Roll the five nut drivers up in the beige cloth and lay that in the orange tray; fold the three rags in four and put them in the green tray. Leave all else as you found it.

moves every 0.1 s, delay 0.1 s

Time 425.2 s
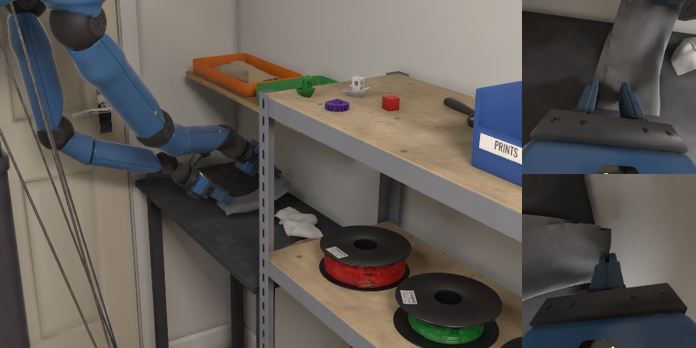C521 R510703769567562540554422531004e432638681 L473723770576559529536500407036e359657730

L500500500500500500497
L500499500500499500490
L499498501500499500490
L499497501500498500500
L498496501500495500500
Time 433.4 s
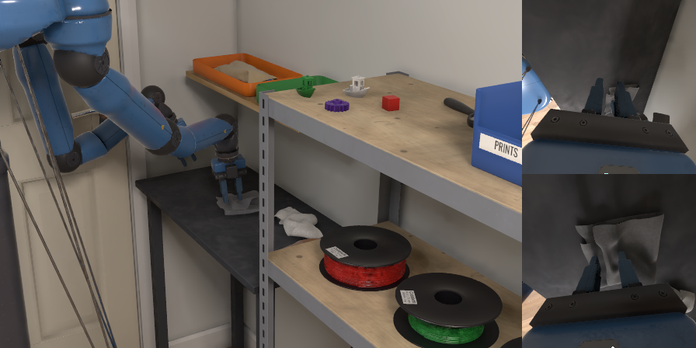C521 R475721764509600503596491526047e434649692 L443701791544589506587455522023e361676737

R494496498
R496494499
R497496499
hold
hold
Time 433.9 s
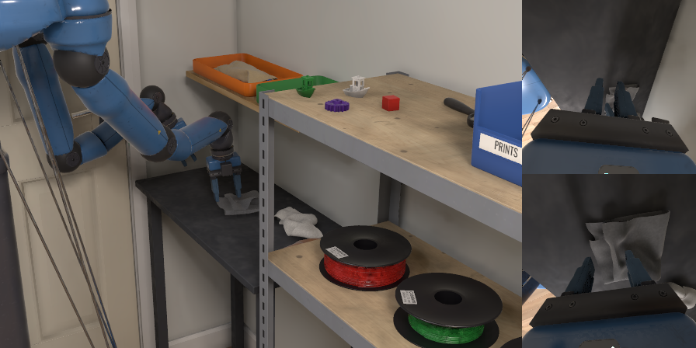C521 R472720763509600503596491526056e432651690 L443701791544589506587455522023e361676737

hold
R501502498499500501506
R502504496499500502500
R503504495500500502500
R502504494500500502500
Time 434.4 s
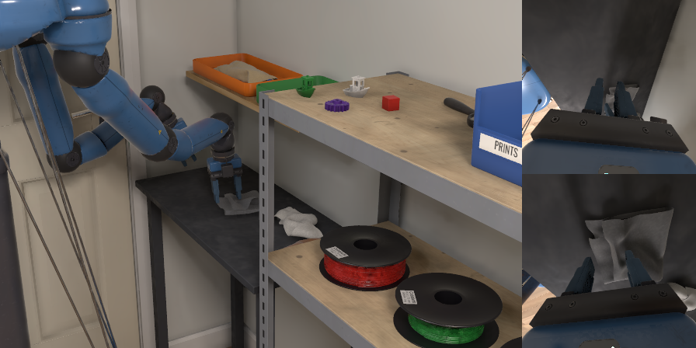C521 R473721762506600502596493526062e433651690 L443701791544589506587455522023e361676737

R501503496
hold
hold
hold
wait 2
R500501500
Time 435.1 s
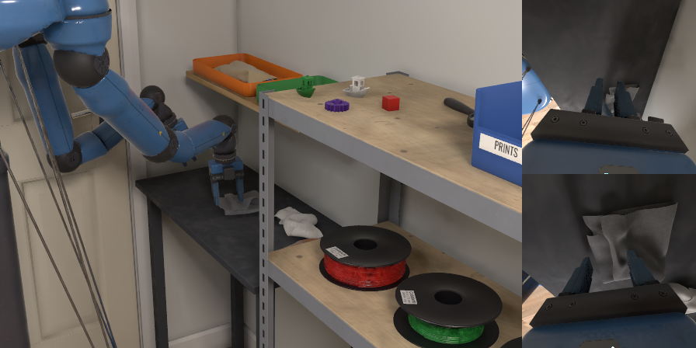C521 R473722761505600502596494526062e433651690 L443701791544589506587455522023e361676737

R500503500
R500505500
R500505500
R500505500
R500504500
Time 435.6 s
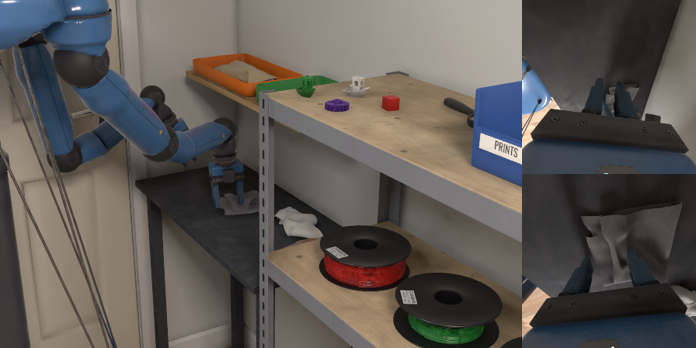C521 R473725761505600502596494526062e434651690 L443701791544589506587455522023e361676737

R500503500
hold
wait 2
R500501499
hold
R500501500
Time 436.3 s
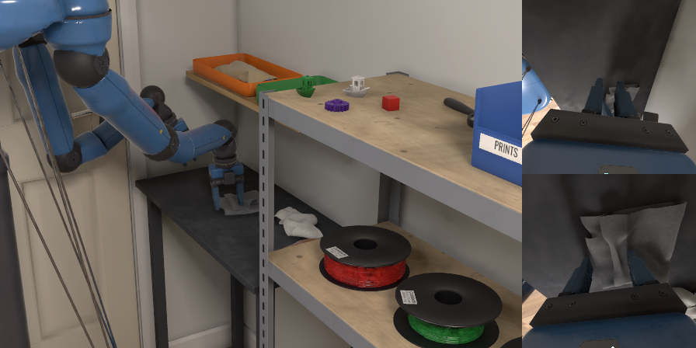C521 R473726761505600502596494526062e434650690 L443701791544589506587455521023e361676737

R500501500
R500501500
R500502500
hold
hold
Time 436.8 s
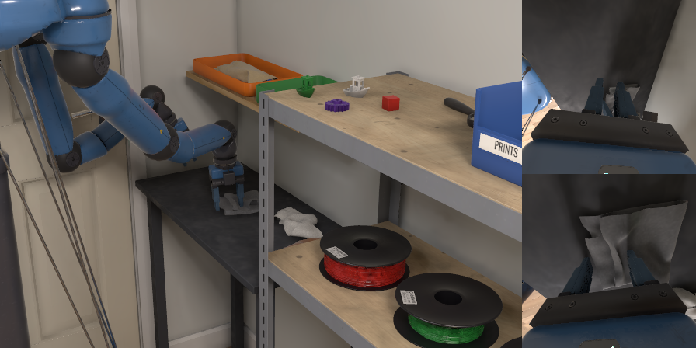C521 R473726761505600502596494526062e434650691 L443701791545589506587455521023e361676737

hold
R500502500500500500500
hold
R500502500500500500500
hold
hold
R500502500500500500497
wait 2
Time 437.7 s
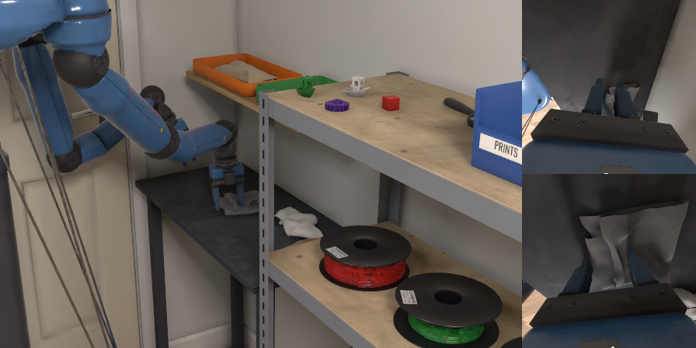C521 R473726761505600501596495526062e434649691 L443701791545589506587455521023e361676737

R501502500
R501502500500500500497
hold
R501502500500500499497
hold
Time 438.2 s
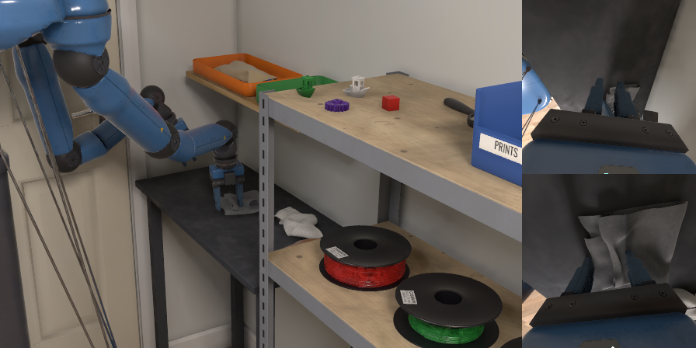C521 R474726761505600501596495526054e434649691 L443701791545589506587455521023e361676737

R501502500500500500497
hold
R501501500500500499497
R501502500
R501502500500500500497
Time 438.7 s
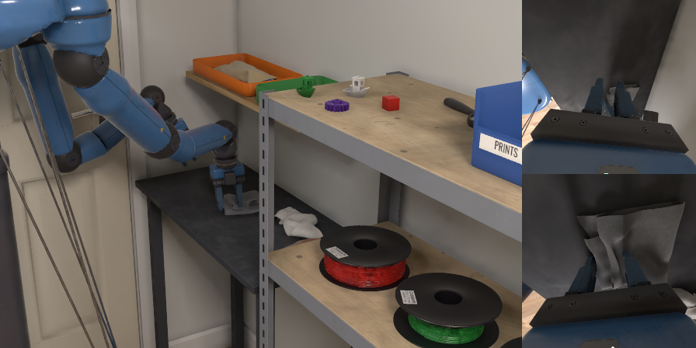C521 R474726761506600501596494526048e434649691 L443701791544589506587455521023e361676737

hold
R501502500500500499497
R501502500
R501502500500500500497
hold
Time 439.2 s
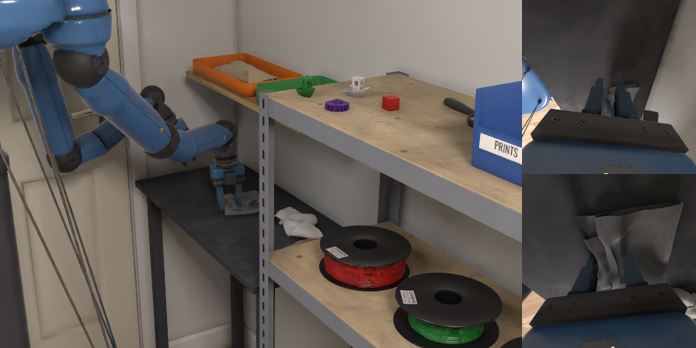C521 R474726761506600502596494527040e435649691 L443701791545589506587455521023e361676737

R501502500501500499497
R501502500
R501503500500500499497
R501502500
R501502500500500500497
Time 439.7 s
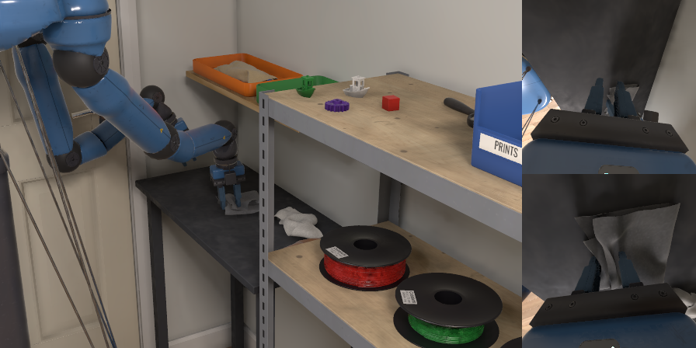C521 R475726761507600502596492526035e434650691 L443701791545589506587455521023e361676737

hold
R501503500500500499497
hold
R501502500500500499497
hold
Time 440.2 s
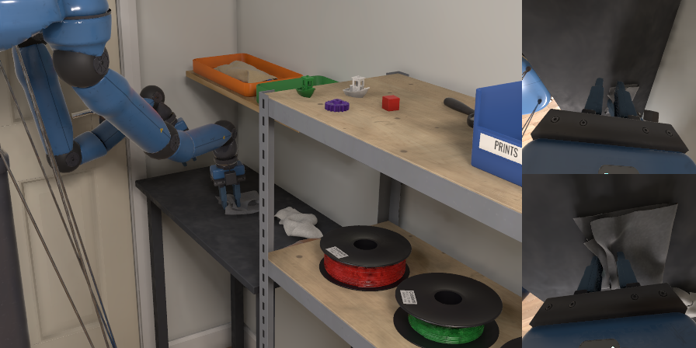C521 R475726761509600502596491526027e434649691 L443701791545589506587455521023e361676737

R501503500500500500497
R501503500501500499500
R501502500501500499497
R501502500500500499500
R501503500500500499497
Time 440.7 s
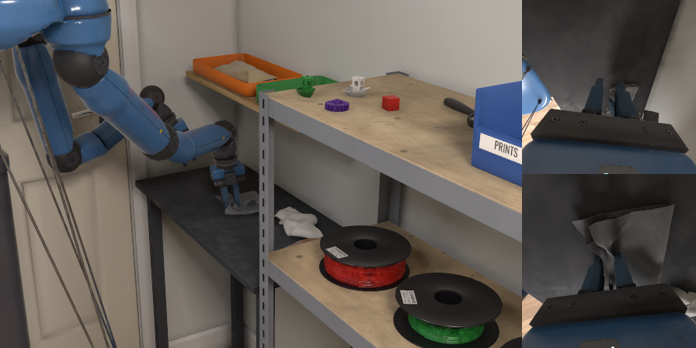C521 R475726761510599503596490526022e434650691 L443701791545589506587455521023e361676737

R501503500500500499500
R500503499500500499497
R501503499
R501503499500500499497
R501503500501500498500
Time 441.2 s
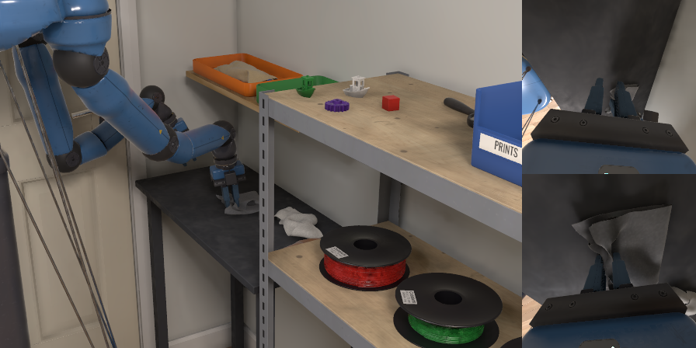C521 R476726762512599503596488526014e433651690 L443701791545589506587455521023e361676737

R500503500501500498497
hold
R501502500500500499500
R501503500500500498500
R501503500501500497500
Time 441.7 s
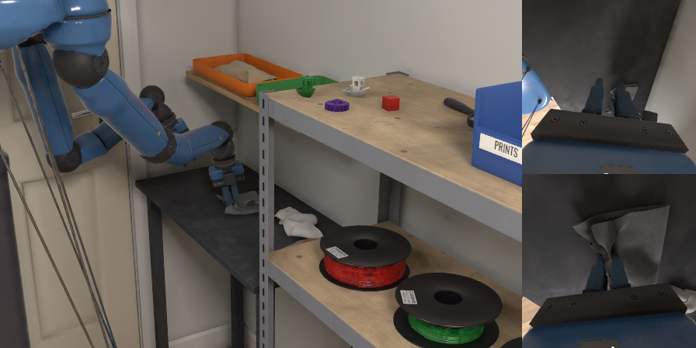C521 R476726762515599504595485526013e432652689 L443701791545589506587455521023e361676737

R501503500501500497500
R501504500501500498500
R501504500501500499497
R501504500500500499496
R501504500500500500508
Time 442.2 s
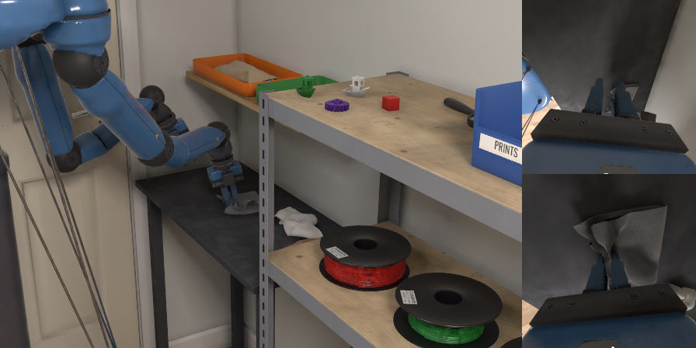C521 R476726762518598505595482526013e431653688 L443701791545589506587455521023e361676737

R501504500500500500500
R502504500500500499508
hold
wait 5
R502503500500500500506
hold
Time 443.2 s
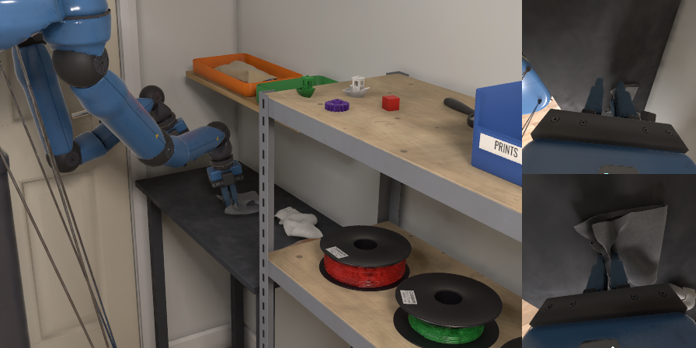C521 R476726761517598505595482526011e431653688 L443701791545589506587455521023e361676737

hold
hold
R502502500
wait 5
R501500500
R501498500
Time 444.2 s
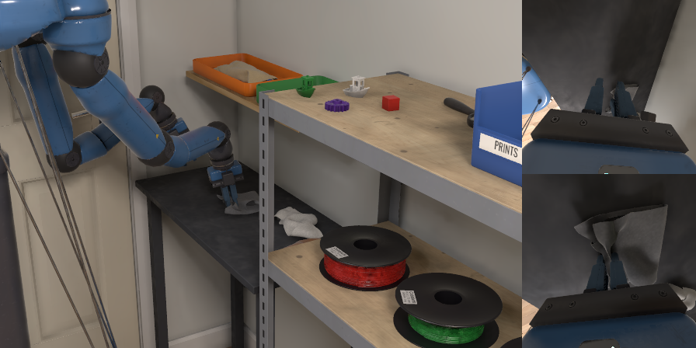C521 R476726761517598505595482526011e431653688 L443701791545589506587455521023e361676737

R501493500500500499506
R500487499
R498482498501500498500
R497479497502499496500
R497477495502497493506
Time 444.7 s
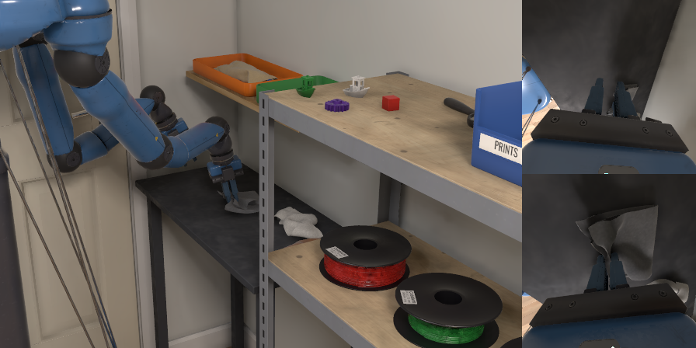C521 R476719761520598506594479526010e429657685 L443701791544589506587455521023e361676737

R497477494502496491500
R496476491503496490500
R496476488503496490500 L499500498500499500500
R497477484503496490500 L497499496500497500500
R498477479503495491500 L496499494500496500500
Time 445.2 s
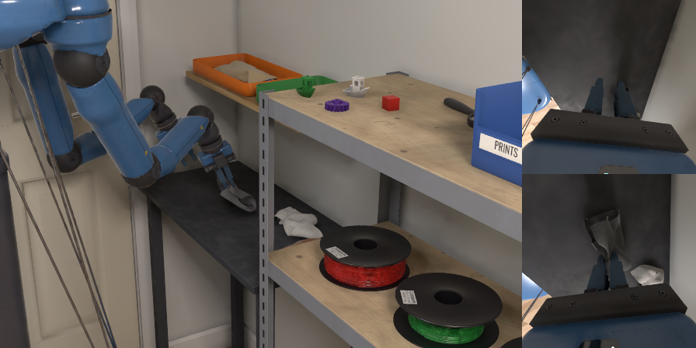C521 R474706756536592514587461532010e421666674 L442701791544589506587455523023e360676736

R500479474503495492500 L496499492500495501500
R501480471503494493500 L495499490500494501500
R501481469503494493500 L494499489500494501500
R501481468503495493500 L494499490500493501500
R503481469503495494500 L495499489500493501500
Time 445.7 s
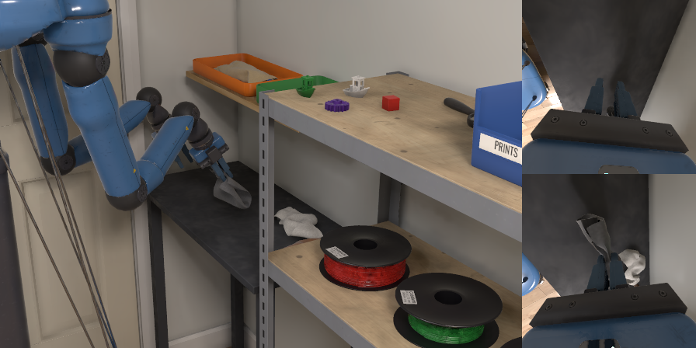C521 R473694741547585524576447537010e414673657 L440701786542590511584457532023e356677732

R505481469502495494500 L495499490500494501500
R507482469502497495500 L496499490501495501500
R509483469502499496500 L497500490501495501500
R512483469501500497500 L499499490501494501500
R513484470501500497500 L499498491501495501500
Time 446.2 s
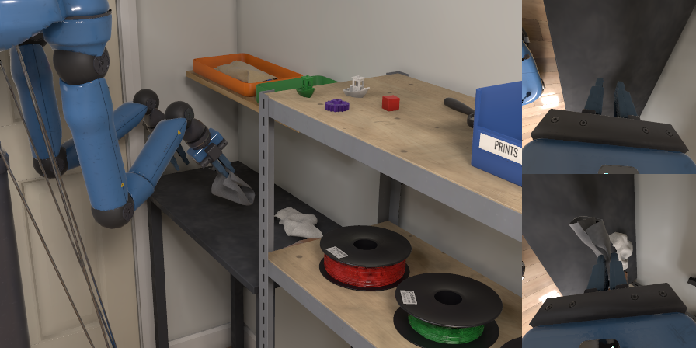C521 R477684723553579531568438539010e410676644 L437700780539591517581458541023e353677729

R512486473501500497500 L499499492501496501500
R510488478501500498500 L499500493501496500500
R507491484 L499499495501497500500
R504495490500500499500 L500499497
R502498496
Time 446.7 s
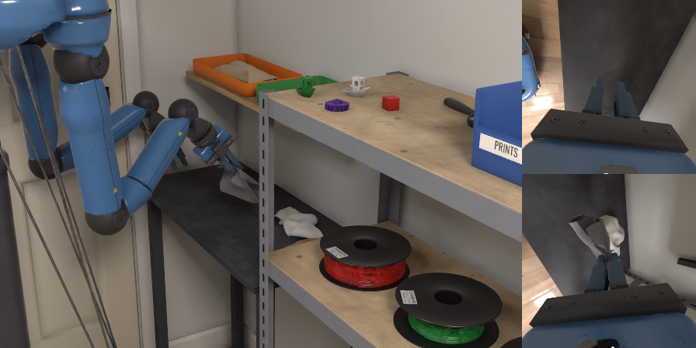C521 R482677711556576533566436539010e408677639 L437700776537590522578457546023e351677727

hold
hold
R500499500
hold
hold
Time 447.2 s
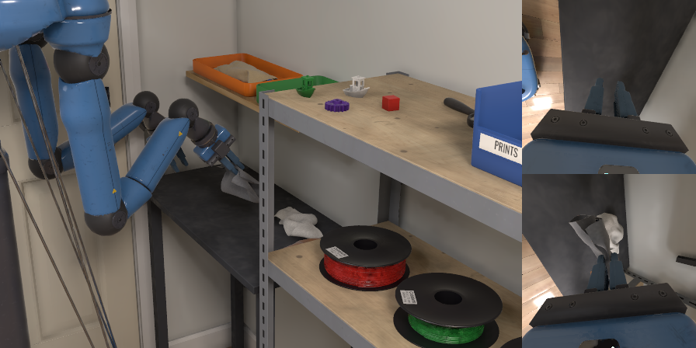C521 R483677710556576532566435539010e408677639 L437700776537591521578458546023e351677727

R500498500 L500498500
R500493500e500494500 L500493500e501494500
R500487500e500486499 L500487500e500486500
R500482500e499481499 L500482500e500481500
R499478500e500480501 L499478499e501480500
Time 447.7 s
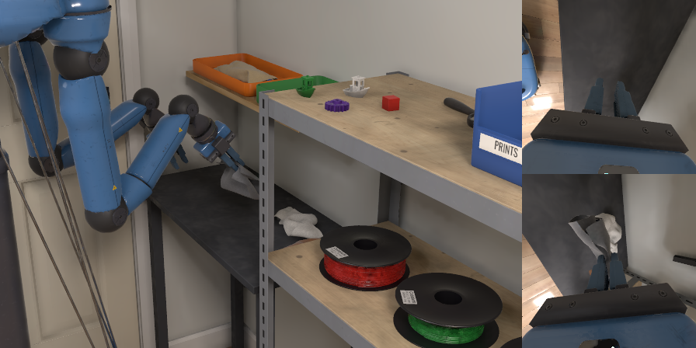C521 R483673710556576533566435539010e409672639 L437696776537591521578458546023e351672727

R499473500e502480503 L499473500e503480501
R500476500e502480502 L500476500e502480501
R500480500e500480500 L501480500e501480500
R500481500e499480499 L500481500e500480500
R500480500e500480500 L500479500e500480500
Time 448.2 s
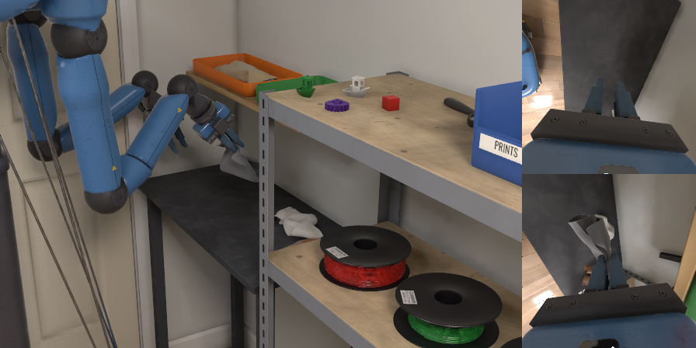C521 R483660710556576533566435539010e409660640 L437683776537591521578458546023e352661728

R500481499e499480499 L500480500e500480500
R500480499e499480499 L500480500e500480500
R500480500e500480500 L499480500e500480500
R500479501e500480500 L500480500e500480500
R500480500e500480500 L500480500e500480500
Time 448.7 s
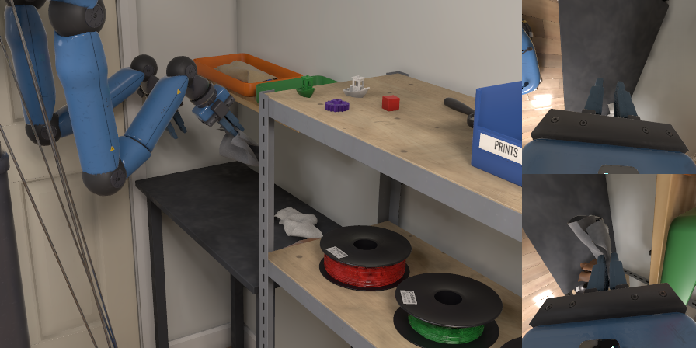C521 R483649710556576533566435539010e409649640 L437672776537591521578458546023e352649728

R500480500e499480499 L500480500e500480500
R500480500e499480499 L500480500e500480500
R499480500e499480499 L500480500e500480500
R499480500e500480500 L500479500e500480500
R500480500e500480500 L500480500e500480500
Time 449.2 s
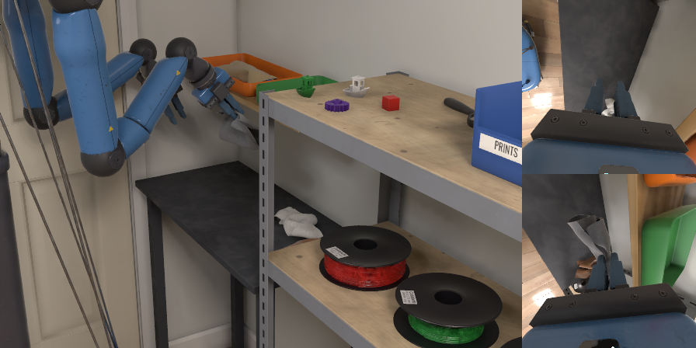C521 R482637710556576533566435539010e409638640 L437660776537591521578458546023e352638728

R500482500e499480499 L500482500e499480500
R500487500e497481496 L499488500e498481499
R500493500e498489497 L499493499e498488499
L500498499
hold
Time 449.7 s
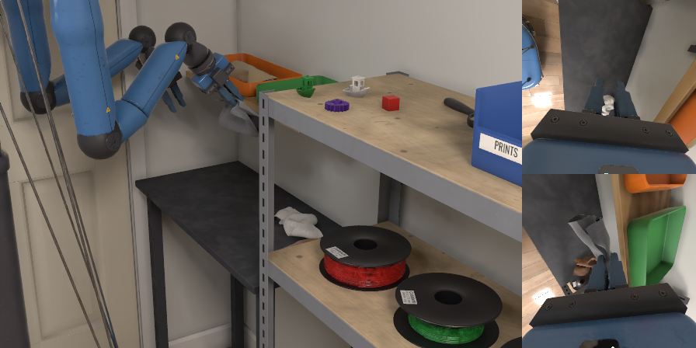C521 R483631710556576532566435539010e408630639 L437653776537591521578458546023e351631727

hold
hold
hold
hold
R500499499
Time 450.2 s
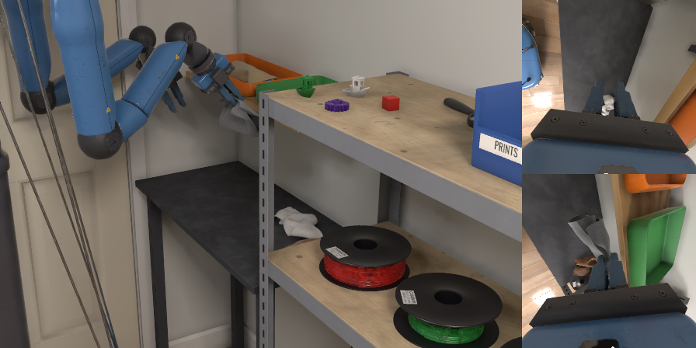C521 R483631710556576532566435539010e409630639 L437654776537591521578458546023e351631727

R500496498
R500493496
R500488493501500499500
R501483490
R503476488
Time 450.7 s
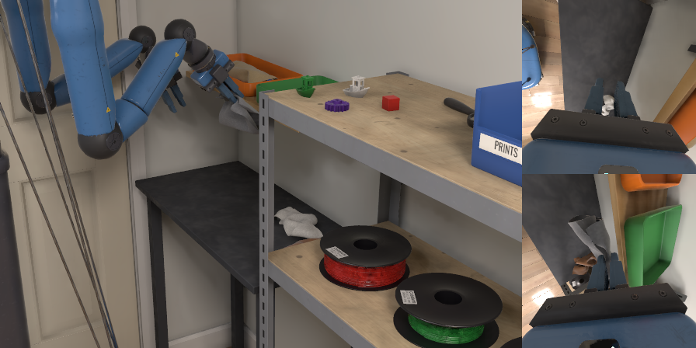C521 R483627708557575533565434538010e409630639 L437654776537591521578458546023e351631727

R505471487501501499500
R508469488501500498500
R511468490501500498500
R514467493
R517467496501500498500
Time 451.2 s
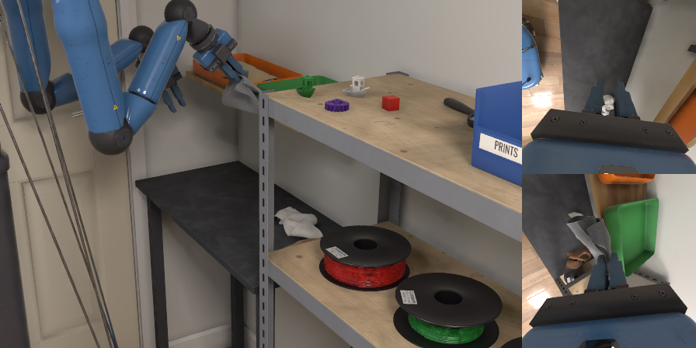C521 R487610702559573535563432537010e418628647 L437653776537591521578458546023e351631727

R519469499
R520473501
R523478504
R525484508499500501500
R528490512498500502500
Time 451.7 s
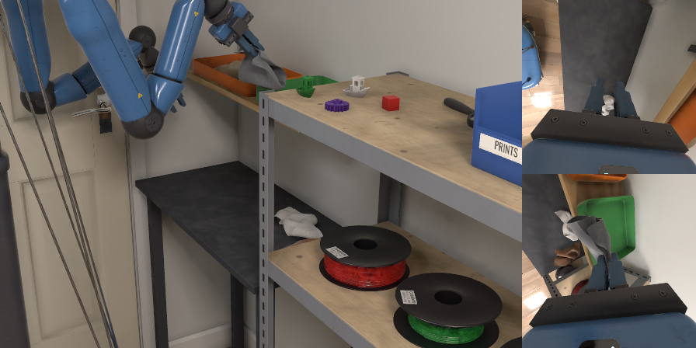C521 R499595702559572535563431536010e435622658 L437654776537591521578458546023e351631727

R529495516498500503500
R529499517498501504500
R529501517498500504500
R527504516498500503500
R525507515499500503500
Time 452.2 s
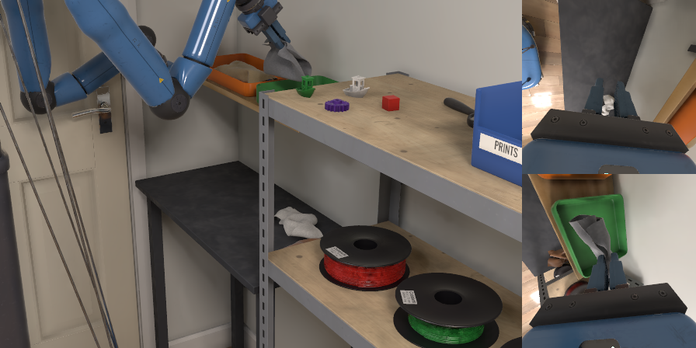C521 R515594711554578532567437539010e447613665 L437654776537591521578458546023e351631727

R522510513499500503500
R520512512498500503500
R518514511498500502500
R516513509499500502500
R513512507499500502500
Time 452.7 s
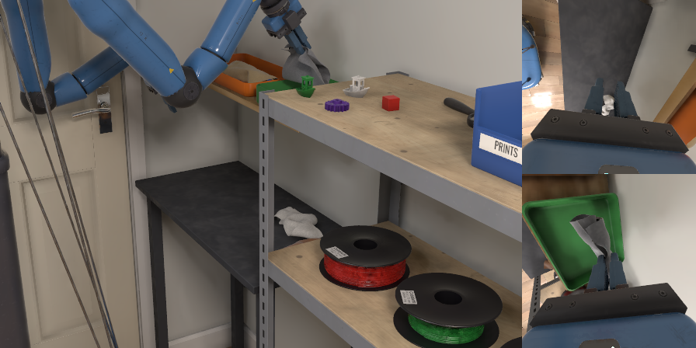C521 R527601718549582529571443541010e452609668 L437654776537591521578458546023e351631727

R510509506499500502500
R506506504
R504503503
hold
R500500500
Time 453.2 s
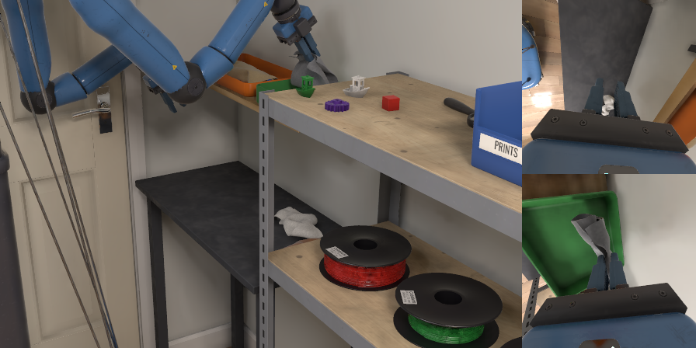C521 R531605721547584528572445542010e454607669 L437654776537591521578458546023e351631727

hold
hold
R505500503
R511501507
R514504508
R513508507
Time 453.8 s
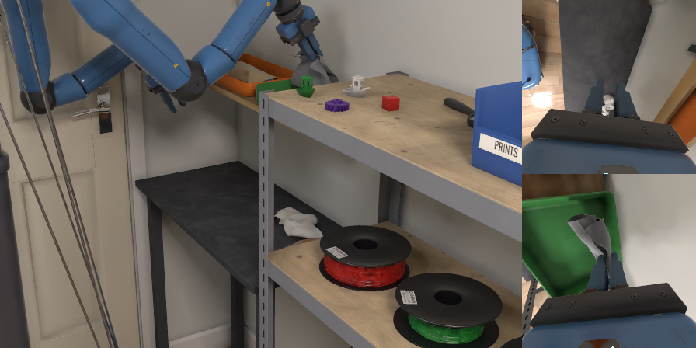C521 R535605723547584528572445542010e456605670 L437653776537591521578458546023e351631727

R509510505
R504512503500500500500
R498515499499500501500
R493516496499500501500
R489517494499500502500
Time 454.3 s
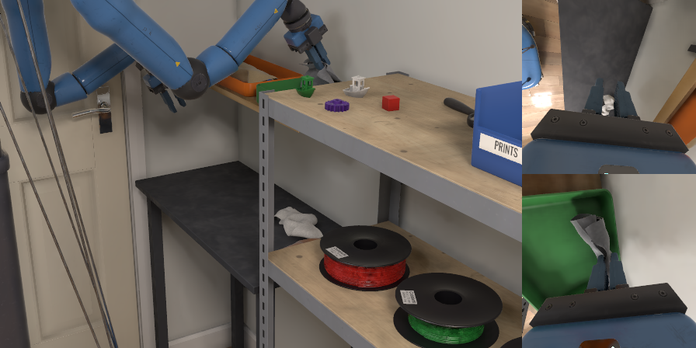C521 R537613724546584527573446542010e454607669 L437654776537591521578458546023e351631727

R486519492499500502500
R484520491499500502500
R485518491499500502500
R491510494
hold
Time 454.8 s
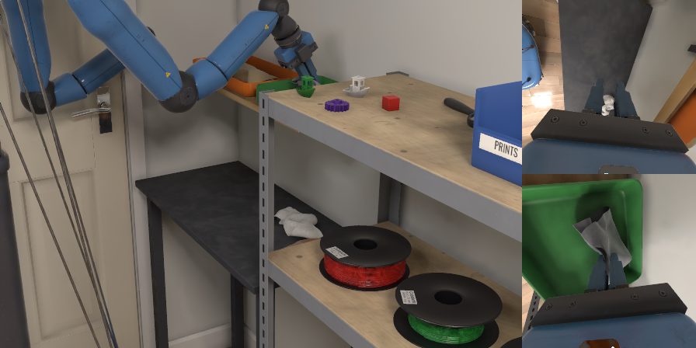C521 R530623720544586525575450543010e448613665 L437654776537591521578458546023e351631727

hold
R500500500
hold
R498501499
R497503498
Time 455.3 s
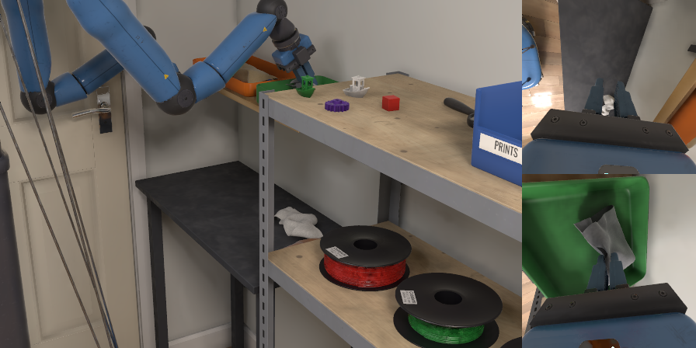C521 R530623720543586525575450543010e448613665 L437654776537591521578458546023e351631727

R496504498500500501500
R496503498
R497503498
R497504498499500500500
R496504498
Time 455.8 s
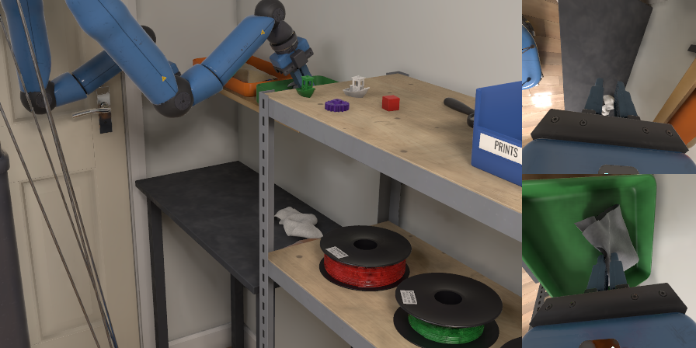C521 R528625718543587525575451543010e446614664 L437654776537591521578458546023e351631727

R496504498500500501500
R496504498500500501500
R496504497499500501500
R496504498499500501500
R496504498499500502500
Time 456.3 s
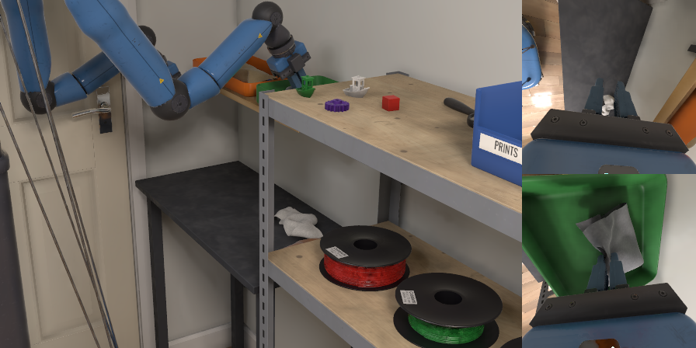C521 R525628717541588524576452544010e445616663 L437653776537591521578458546023e351631727

R496504498
R497504498499500501500
R497504498499500501500
R496504497
R496504497500500501500
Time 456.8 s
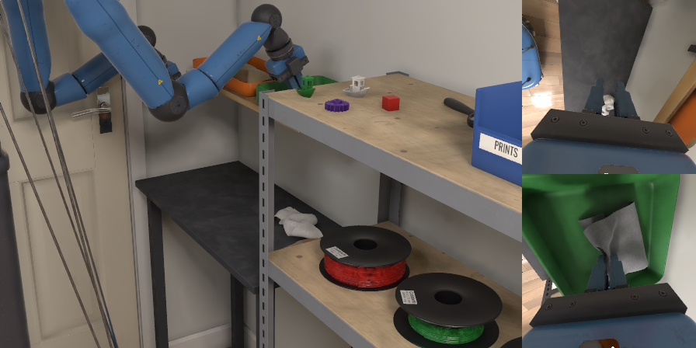C521 R524630716539589523577455545010e444616662 L437654776537591521578458546023e351631727

R497503498499500502500
hold
hold
R498499500500500500530
R497498499
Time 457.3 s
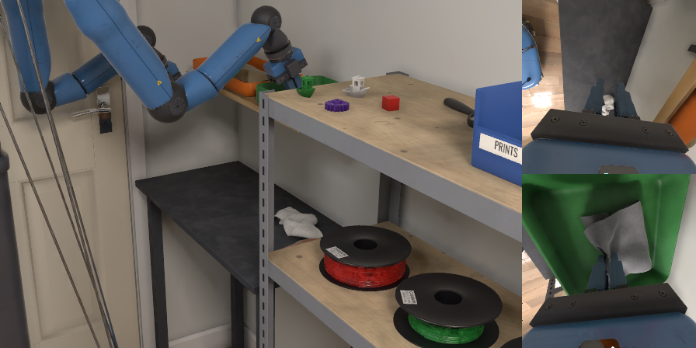C521 R523631716538590522578456545010e443617662 L437654776537591521578458546023e351631727

R496498497
R496497497
R497497498
R497498498
R498498499
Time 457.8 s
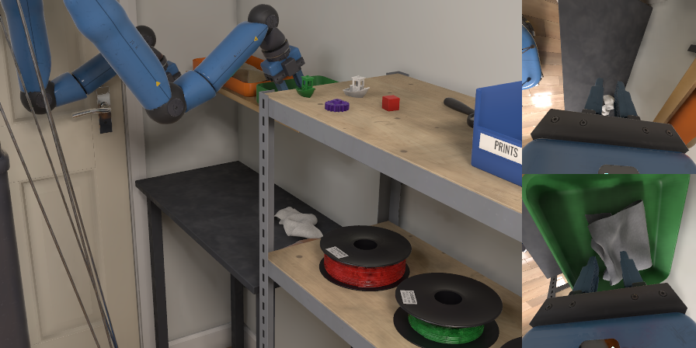C521 R521630714538590522578456545040e442617661 L437653776537591521578458546023e351631727

R499497500
R499497500
R500497499
R500495499501500499500
R499491499
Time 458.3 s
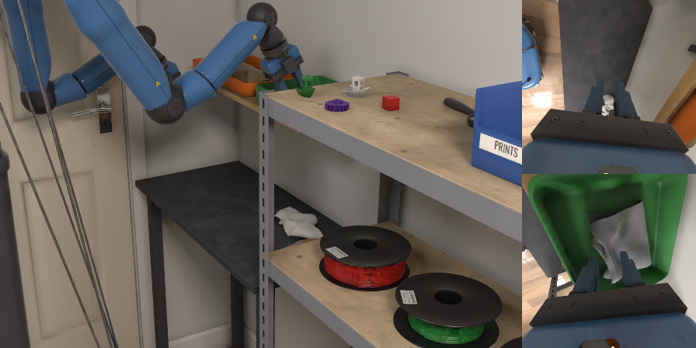C521 R520628714538590522578456545040e443617661 L437654776537591521578458546023e351631727

R498485499501500499500
R499478500501500497500
R500472500502500496500
R501468500503500495500
R502465501504500494500
